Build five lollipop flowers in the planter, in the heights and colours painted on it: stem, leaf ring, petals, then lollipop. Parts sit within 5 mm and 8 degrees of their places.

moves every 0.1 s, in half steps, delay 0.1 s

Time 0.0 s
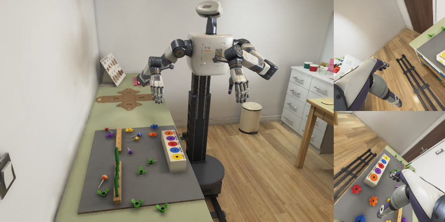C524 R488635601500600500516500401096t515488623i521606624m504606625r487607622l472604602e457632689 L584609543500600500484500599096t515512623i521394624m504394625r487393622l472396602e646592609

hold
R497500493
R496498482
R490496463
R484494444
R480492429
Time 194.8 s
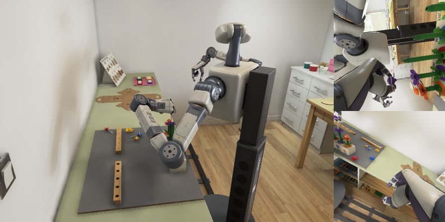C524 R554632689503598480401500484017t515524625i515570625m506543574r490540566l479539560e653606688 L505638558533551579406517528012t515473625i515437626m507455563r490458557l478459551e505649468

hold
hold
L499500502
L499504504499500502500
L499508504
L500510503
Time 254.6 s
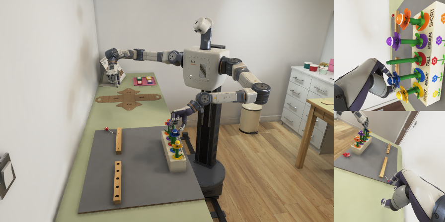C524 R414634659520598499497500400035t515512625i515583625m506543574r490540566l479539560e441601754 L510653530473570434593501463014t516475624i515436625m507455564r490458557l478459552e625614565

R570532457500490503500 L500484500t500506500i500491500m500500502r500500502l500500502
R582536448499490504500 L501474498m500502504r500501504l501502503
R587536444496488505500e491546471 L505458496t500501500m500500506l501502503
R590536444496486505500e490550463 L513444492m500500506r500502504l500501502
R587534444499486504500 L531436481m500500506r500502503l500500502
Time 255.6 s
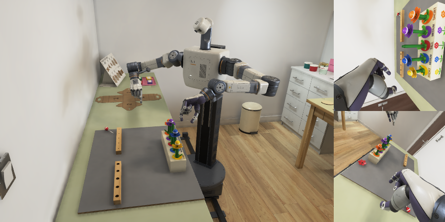C524 R457652632511599501520498402041t515508625i515585625m506543574r490540566l479539560e438625735 L526631519473570434593501463022t515479624i515427625m507456574r490461564l478461558e635603567

R587538444498484503500 L588492440r500499501
R587540444498486503500 L590498437r500500501
R587538447498486506500 L590504437r500500501
R587540447496486505500 L586508439
R585542448496486505500 L575508448l501500500e520496510
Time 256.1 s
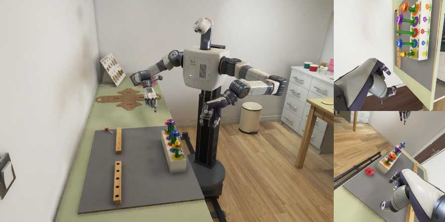C524 R479661618507600500533498406041t515508625i515585625m506543574r490540566l479539560e440640715 L549630503473570434593501463022t515479624i515427625m507456574r490460566l478461559e647604572

R583546446496486505500 L560510457e514498508
R582550448496486505500 L541506470
R579556451498486503500 L524508483
R574562455496486502500 L511504491
R564566460496488502500
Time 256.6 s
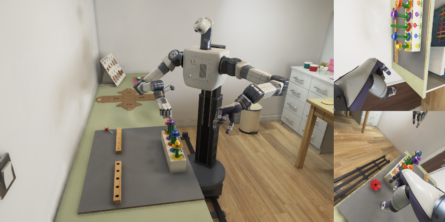C524 R501675605503600498545497411041t515508625i515585625m506543574r490540566l479539560e450651697 L561632495473570434593501463022t515479624i515427625m507456574r490460566l479461559e650605574

R545564471498490503500
R526552484498494503500
R512538494
R503526500
R500516500
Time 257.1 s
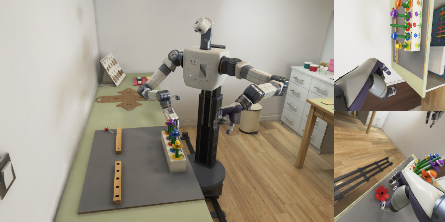C524 R510688599501600497551497414041t515508625i515585625m506543574r490540566l479539560e457658691 L561632494473570434593501463022t515479624i515427625m507456574r490460566l479461559e650605574

R500510500
R500504500
hold
hold
R499512502498498499500t500505500i500495500
R499524502
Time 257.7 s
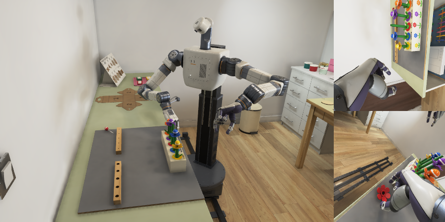C524 R510690599501600496551496414041t515508625i515585625m506543574r490540566l479539560e458658692 L561632494473570434593501463022t515479624i515427625m507456574r490460566l479461559e650605574

R499528502t500505500i500495500
R500520500t500504500i500495500
R500514500i500495500
Rt500503500i500495500
Rt500504500i500495500
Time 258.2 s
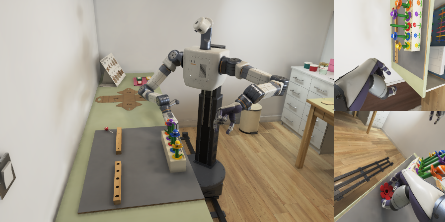C524 R509695599502600496551496414030t515515625i515577625m506543574r490540566l479539560e459660694 L561632494473570434593501463022t515479624i515427625m507456574r490460566l479461559e650605574

Ri500495500 L500500500
R501502498t500501500i500499500
Rt500505499i500496499r500501499l500500499
Rt501509499i501493499m500500497r500500497l500500497
R500500500l501500497
R500494500t501510499i501493499m500500497r500500497 L500500500
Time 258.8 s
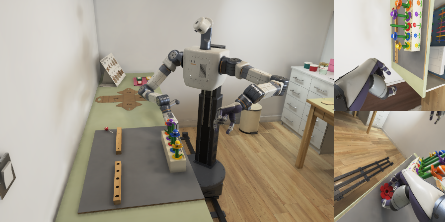C524 R509695599502600496551496414028t515516624i515573625m506543573r490540565l479539558e459660694 L561632494473570434593501463022t515479624i515427625m507456574r490460566l479461559e650605574

R500480500i501492499m500500497r500500497l501501498
R498462499500498500500t500508499m500500497l500500498
R498442496m500500497r500500497l500500498
R499422492500496500500m500500497r500500497l500500498
R501410486
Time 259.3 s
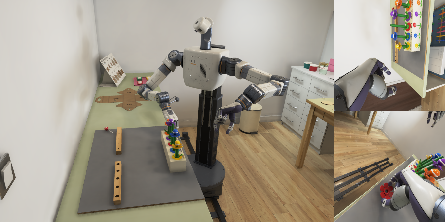C524 R509688599502600496552496415026t515517624i515573625m506543568r490540561l479540555e457658692 L561632495473570434593501463022t515479624i515427625m507456574r490460566l479461559e650605574

R501404478500496500500m500500497r500501498l500501498
R499404470500494500500
R498404462
R496410450501496498500m500502499r499501499l500501499
R499414440501494498500
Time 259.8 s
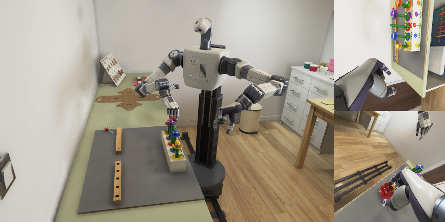C524 R509666594502600496555495417026t515517624i515573625m506543564r490541558l479541552e454648679 L561632495473570434593501463022t515479624i515427625m507456574r490460566l479461559e650605574

R497424432
R498432424500496500500t501508499r500502499
R496442416500494500500
R495452410500494500500
R496464406500496500500
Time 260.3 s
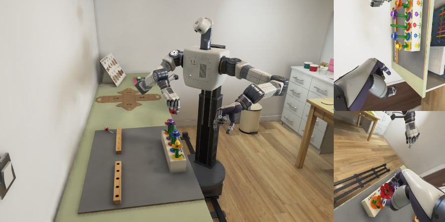C524 R509646577503600497558496419027t515517624i515573625m506545563r490542556l478542552e458635659 L561632494473570434593501463022t515479624i515427625m507456574r490460566l479461559e650605574

R496472403500496500500
R495486405499496502500
R497500409497496500500
R498510427
R498516452e523470475
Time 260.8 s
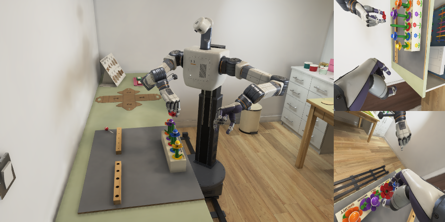C524 R508639553503600498562496422027t515517624i515573625m506545563r490543556l478542551e471622642 L561632494473570434593501463022t515479624i515427625m507456574r490460566l479461559e650605574

R497516473499500502500e505474489
R497514488e498484496
R499512494e497494500
R498514499e493498503
R500512500e494502505
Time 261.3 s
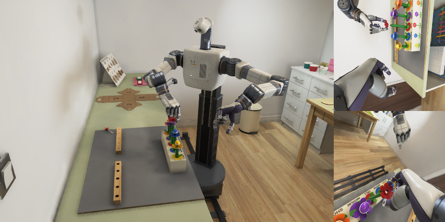C524 R507642543503600497563496422027t515517624i515573625m506545563r490543556l478542551e474616638 L561632495473570434593501463022t515479624i515427625m507456574r490460566l479461559e650605574

R500510500e496502502
hold
hold
R500500500
hold
hold
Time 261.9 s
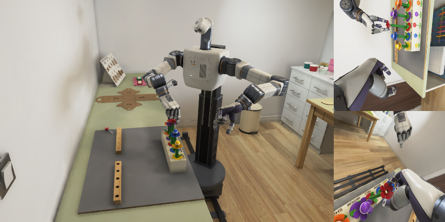C524 R507644543503600497563496422027t515517624i515573625m506545563r490543556l478542551e473616639 L561632494473570434593501463022t515479624i515427625m507456574r490460566l479461559e650605574

R499502502498498499500
R499506504
R499510504498498499500
R499512502
R500512500
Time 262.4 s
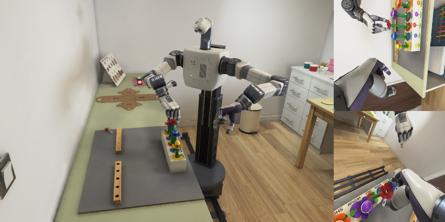C524 R507646544503600496564495423027t515517624i515573625m506545563r490543556l478542551e472618640 L561632495473570434593501463022t515479624i515427625m507456574r490460566l479461559e650605574

R500512500
R502512501
R500510500
R500508500
hold
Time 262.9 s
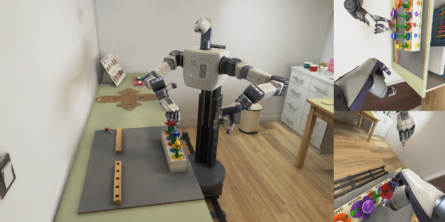C524 R507649544503600496564495423027t515517624i515573625m506545563r490543556l478542551e472619640 L561632494473570434593501463022t515479624i515427625m507456574r490460566l479461559e650605574

hold
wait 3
R500498500t500505499i500495499
R500496500t500501500i500499500
R500494500t500499500i500502500
R500492500t500497500i500504500
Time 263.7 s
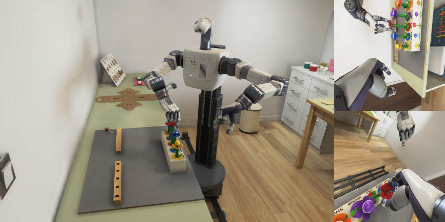C524 R507649544503600496564495423028t515517624i515574625m506545563r490543556l478542551e472619640 L561632494473570434593501463022t515479624i515427625m507456574r490460566l479461559e650605574

R500490500t500495500i500506500m500500501r500500501l500500501
R500488500i500505500m500499505r500499502
R499488502t500499500m500498507r500498506l501498505
R496486502m500499508r500499504l500499503
R491486506501504498500
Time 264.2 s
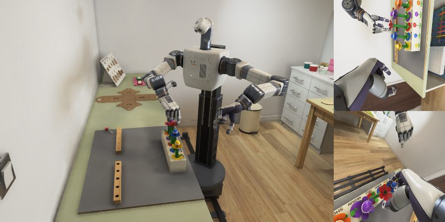C524 R507646544504600496564495423035t515512624i515581625m506544569r490541560l478540555e472618640 L561632494473570434593501463022t515479624i515427625m507456574r490460566l479461559e650605574

R479486512501506498500m500500503r500500502l501498503
R456488527504512495500m500500502l501498503
R430490543506518492500r500500502l501499503
R413494553507524490500r500500502
R407500557507526490500r500500502
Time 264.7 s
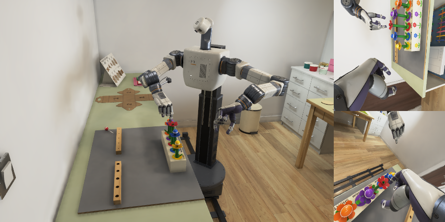C524 R496642550507600498555495417034t515513624i515581625m506544574r490541563l479539558e465619645 L561632494473570434593501463022t515479624i515427625m507456574r490460566l479461559e650605574

R406504558507528490500l500500501
R409506558508526489500r500499501e445512566
R407508557508528489500r500499501e449510567
R407512557507528487500e455512566
R407516557507530487500
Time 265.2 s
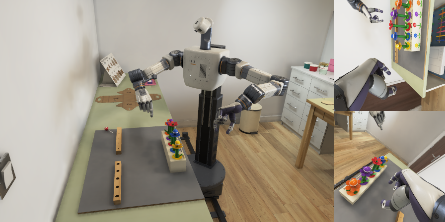C524 R472644565517599502532496405034t515513624i515581625m506544574r490540566l479539559e450623662 L561632494473570434593501463022t515479624i515427625m507456574r490460566l479461559e650605574

R406516558505530486500
R409518558504530488500
R408520559502530487500
R410522556503530485500
R409524558503530485500
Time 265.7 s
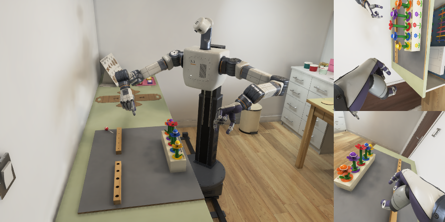C524 R449648580529596498505497400034t515513624i515581625m506544574r490540566l479539559e441628681 L561632494473570434593501463022t515479624i515427625m507456574r490460566l479461559e650605574

R410528556501530486500
R409532558499530487500e485506568
R412534557499528487500
R412536557499528487500
R413542556498530486500
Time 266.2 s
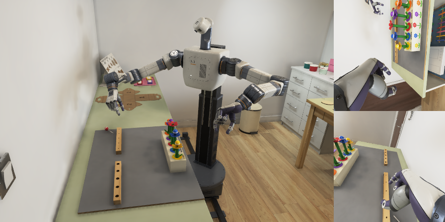C524 R426656595539591490478498402034t515513624i515581625m506544574r490540566l479539559e437630698 L561632495473570434593501463022t515479624i515427625m507456574r490460566l479461559e650605574

R417548554498530486500
R421556552497528488500
R425562549495526489500
R433572545495526489500
R443580538495526489500
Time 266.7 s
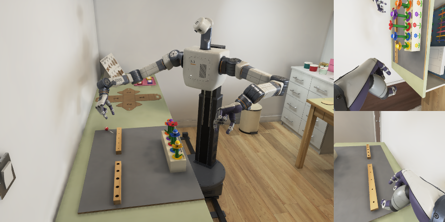C524 R405669608546586476454499411034t515513624i515581625m506544574r490540566l479539559e438634709 L561632495473570434593501463022t515479624i515427625m507456574r490460566l479461559e650605574

R461578526496522492500
R478568516496516495500
R490550507498510496500
R496534502
R500518500500502500500
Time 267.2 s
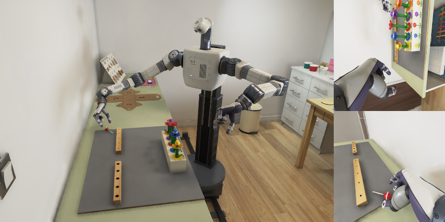C524 R398686613547582466441500419034t515513624i515581625m506544574r490540566l479539559e441641711 L561632495473570434593501463022t515479624i515427625m507456574r490460566l479461559e650605574

R500510500
R500504500
hold
hold
R500504497509500494500t500505500i500495500
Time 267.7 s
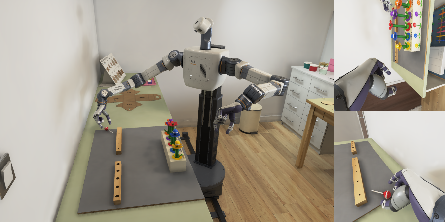C524 R398688613546582466441500419034t515513624i515581625m506544574r490540566l479539559e442642711 L561632495473570434593501463022t515479624i515427625m507456574r490460566l479461559e650605574

R500510497515502489500
R500516497511502491500t500505500i500495500
R500520500t500504500i500495500
R500522500t500504500i500495500e500500493
R500522500t500504500i500495500
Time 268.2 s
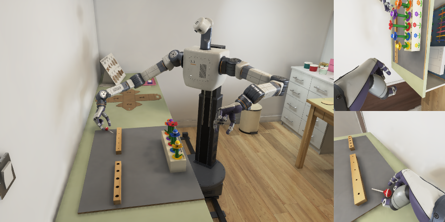C524 R398692612551581472441509420025t515519624i515574626m506544574r490540566l479539559e441641706 L561632494473570434593501463022t515479624i515427625m507456574r490460566l479461559e650605574

R500516500t500504500i500495500
R500510500t500504500i500495500
Rt500505500i500494500
Rt500505500i500494500
R500500500t499505500i500494500
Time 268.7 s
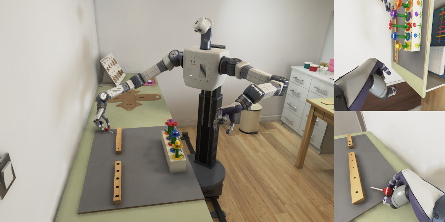C524 R398695612551581472441509420015t516525625i515566626m506544574r490540566l479539559e442642705 L561632494473570434593501463022t515479624i515427625m507456574r490460566l479460559e650605574

Rt499500500i500498500
Rt500505498i501495498m500500499
Rt501509498i501491497m500500497r500500497l501500498
Rt501509498i501492498
R500498500m500500497r500500497l501501497
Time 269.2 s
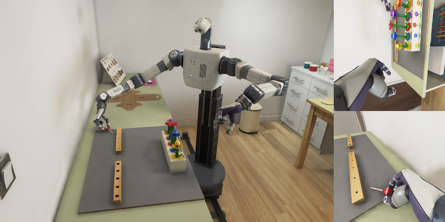C524 R398695612551581472441509420012t515527624i515563625m506544572r490540564l479539558e442642705 L561632494473570434593501463022t515479624i515427625m507456574r490460566l479461559e650605574

R500492500m500500497r500500497l501500497
R501482498502498501500i501492498m500500497r500500497
R504470498503498502500m500500497r500500497l500500498
R514456491505494506500
R530440479508488513500m500500497r500501497l500501498
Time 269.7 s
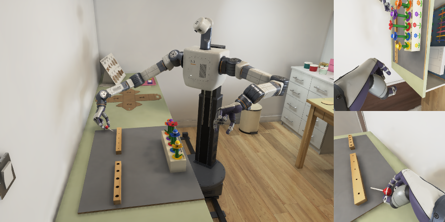C524 R398690612550583473441510420012t515527624i515563626m507544568r490540560l479539555e441640706 L561632494473570434593501463022t515479624i515427625m507456574r490460566l479461559e650605574

R548426468512484518500
R565422458514482522500m500500497l500501498
R577426452514480525500
R583430446516478526500m500501498r499501499l500501499
R585436443515476528500
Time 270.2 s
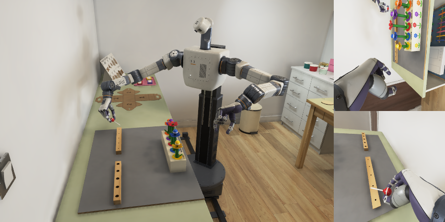C524 R413672603536593490453508412012t515527624i515563626m507544564r490541557l479540552e437634706 L561632495473570434593501463022t515479624i515427625m507456574r490460566l479461559e650605574

R587442444512476528500
R587446444509476529500e498476444
R587446444509476529500
R587448447508476530500
R587454447508476530500
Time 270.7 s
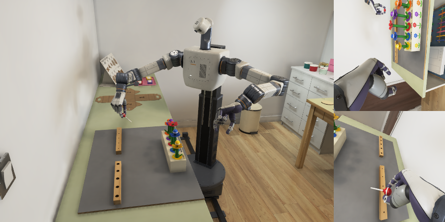C524 R434658589511599504470507405012t515527624i515563626m507545563r490542557l478541552e437628693 L561632495473570434593501463022t515479624i515427625m507456574r490460566l479461559e650605574

R586456449505476531500
R587456447504476532500
R586460449502476531500
R587460447501476530500
R589462448501476530500e531466429
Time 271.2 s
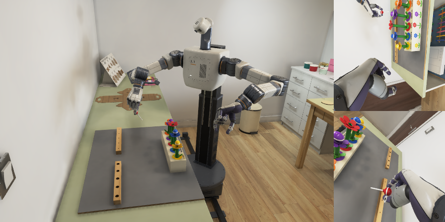C524 R456647576481598507489505401012t515527624i515563626m507545563r490542557l478541552e442622674 L561632494473570434593501463022t515479624i515427625m507456574r490460566l479461559e650605574

R589462448498476530500
R589464448498476530500
R592464448495474531500
R593466446495474531500
R596466446493476530500
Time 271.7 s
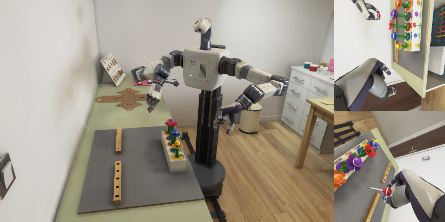C524 R478636562454589497511503401012t515527624i515563626m507545563r490542557l478541552e452614656 L561632494473570434593501463022t515479624i515427625m507456574r490460566l479461559e650605574

R596468446492476529500
R597472444490476527500e564468442
R589478448491478526500
R580484454492482521500e555472461
R559494466492486514500e539474474
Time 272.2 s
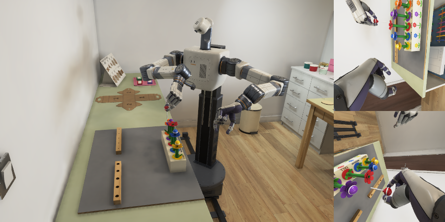C524 R502629547436574481530501405012t515527624i515563626m507545563r490542557l478541552e468606640 L561632494473570434593501463022t515479624i515427625m507456574r490460566l479461559e650605574

R531502481495492506500e519478487
R513508492498496503500e505484496
R504508498e501486498
R501508498e501488498
R501506498t502508498r500501499e501488498
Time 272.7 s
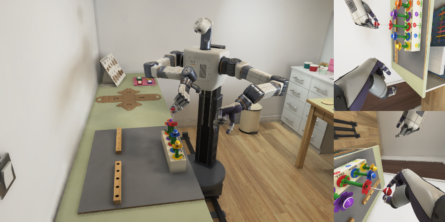C524 R508629543433570475535500406012t515527624i515563626m507545563r490542557l478541552e474601636 L561632495473570434593501463022t515479624i515427625m507456574r490460566l479461559e650605574

R500508500e496490502
R499508502
hold
R500500500
hold
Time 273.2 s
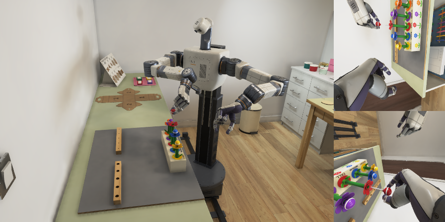C524 R508631543433570475535500406012t516527624i515563626m507545563r490542556l478541552e473599637 L561632494473570434593501463022t515479624i515427625m507456574r490460566l479461559e650605574

hold
R500502500502500501500
R500506503504500501500
R500508503
R500510503
R499512502
R500514500
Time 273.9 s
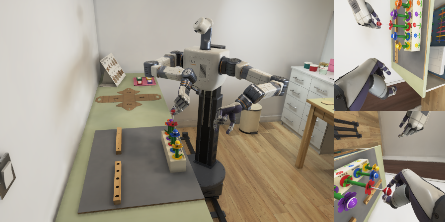C524 R508632544433570476535502406012t516527624i515563626m507545563r490542556l478541552e474600636 L561632494473570434593501463022t515479624i515427625m507456574r490460566l479461559e650605574

R500512500
R500508500
R500504500t499508499
hold
hold
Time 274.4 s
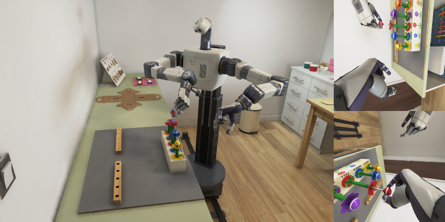C524 R508635544433570476535502406012t516527624i515563626m507545563r490542556l478541552e474601637 L561632494473570434593501463022t515479624i515427625m507456574r490460566l479461559e650605574

hold
hold
R500512500
R500526500
R500538500
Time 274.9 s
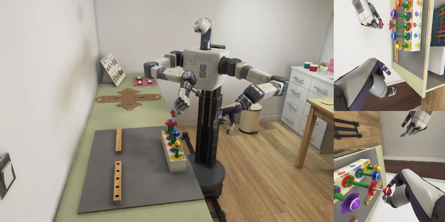C524 R508636544433570476535502406012t515527625i515563626m507545563r490542556l478541552e474602637 L561632494473570434593501463022t515479624i515427625m507456574r490460566l479461559e650605574

R500538500
R500534500502500501500
R501526498
R503516500
R502510501
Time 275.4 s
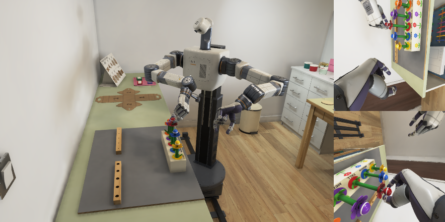C524 R508644544433570477535503406012t515527625i515563626m507545563r490542556l478541552e474607637 L561632494473570434593501463022t515479624i515427625m507456574r490460566l479461559e650605574

hold
hold
hold
R500498500t501504499i501496499
R500496500t499500500i500499500
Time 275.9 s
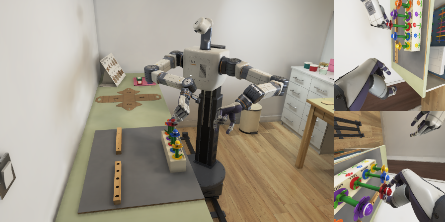C524 R508646544432570477535503406012t515527625i515563626m507545563r490542556l478541552e474607637 L561632495473570434593501463022t515479624i515427625m507456574r490460566l479461559e650605574

R500494500t500498500i500502500
R500492500t500496500i500504500
R500484500t500490499i500512499m500500502r500499502l500500502
R498474499t500480499i500522499m500499505r500499504l500499503
R495458496501500496500t500481500i500521500m500500506e494470501
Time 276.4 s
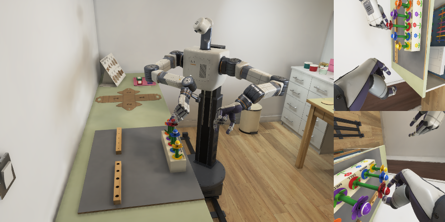C524 R508644544433570477535503406020t515522625i515569626m507545564r490542557l478541552e474606637 L561632494473570434593501463022t515479624i515427625m507456574r490460566l479461559e650605574

R488448496502500494500t500488500m500500506r500499506l501498503e489466505
R472442495503500492500m499500505l501498503
R456446493505500489500m499499504r500499505l501499503
R433452486505500486500m500499503r500500502
R417462485503500485500r500500502l500500502
